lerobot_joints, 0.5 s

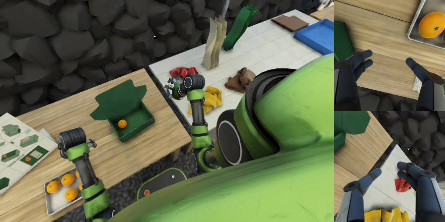R joints 21 -1 123 29 -106 17, 556 -305 1020, 83 -2 -55, 43 -60 68, 34, tips 0 -26 146, 12 25 146, -12 25 147. L joints -2 -4 116 -37 -104 -86, 466 265 913, 23 -7 -97, -15 98 -11, 73, tips 0 46 145, 12 -45 146, -12 -45 146. Torso joints 680. Base. Head -29 60. Camera 91 -32 1669, 43 -24 -87, -48 -88 0
{"right_j1.pos": 20.7, "right_j2.pos": -1.4, "right_j3.pos": 122.8, "right_j4.pos": 29.2, "right_j5.pos": -105.6, "right_j6.pos": 17.4, "right_grip.pos": 27, "right_thumb_x.pos": 0.0, "right_thumb_y.pos": -26.2, "right_thumb_z.pos": 145.5, "right_index_x.pos": 11.5, "right_index_y.pos": 25.2, "right_index_z.pos": 146.4, "right_middle_x.pos": -11.5, "right_middle_y.pos": 25.3, "right_middle_z.pos": 146.8, "left_j1.pos": -1.6, "left_j2.pos": -4.0, "left_j3.pos": 115.9, "left_j4.pos": -36.8, "left_j5.pos": -104.1, "left_j6.pos": -86.0, "left_grip.pos": 58, "left_thumb_x.pos": 0.0, "left_thumb_y.pos": 45.6, "left_thumb_z.pos": 145.2, "left_index_x.pos": 11.5, "left_index_y.pos": -45.0, "left_index_z.pos": 146.4, "left_middle_x.pos": -11.5, "left_middle_y.pos": -44.6, "left_middle_z.pos": 146.2, "t1.pos": 680.3, "forward.pos": 0.0, "left.pos": 0.0, "turn_left.pos": 0.0, "pan.pos": -28.6, "tilt.pos": 60.3}

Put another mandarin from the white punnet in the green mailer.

{"right_j1.pos": 20.6, "right_j2.pos": -1.4, "right_j3.pos": 122.7, "right_j4.pos": 29.1, "right_j5.pos": -105.5, "right_j6.pos": 17.5, "right_grip.pos": 27, "right_thumb_x.pos": 0.0, "right_thumb_y.pos": -26.5, "right_thumb_z.pos": 145.6, "right_index_x.pos": 11.5, "right_index_y.pos": 25.5, "right_index_z.pos": 146.9, "right_middle_x.pos": -11.5, "right_middle_y.pos": 25.2, "right_middle_z.pos": 146.9, "left_j1.pos": 26.8, "left_j2.pos": -12.1, "left_j3.pos": 122.7, "left_j4.pos": -26.6, "left_j5.pos": -100.0, "left_j6.pos": -79.7, "left_grip.pos": 59, "left_thumb_x.pos": 0.0, "left_thumb_y.pos": 45.9, "left_thumb_z.pos": 145.2, "left_index_x.pos": 11.5, "left_index_y.pos": -45.4, "left_index_z.pos": 146.4, "left_middle_x.pos": -11.5, "left_middle_y.pos": -45.0, "left_middle_z.pos": 146.2, "t1.pos": 680.3, "forward.pos": 0.0, "left.pos": 0.0, "turn_left.pos": 0.0, "pan.pos": -28.6, "tilt.pos": 60.3}
